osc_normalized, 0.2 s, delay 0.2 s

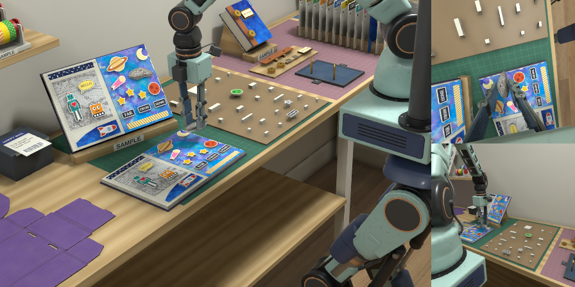R 475 241 71, -1 -1 -100, -100 -3 1, 29. Base. Camera -633 1444 917, 57 -66 -49, -77 -63 -4

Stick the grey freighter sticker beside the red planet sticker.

[-0.004, 0.023, -0.031, 0.000, 0.000, 0.000, 0.64, 0.000, 0.000, 0.000]
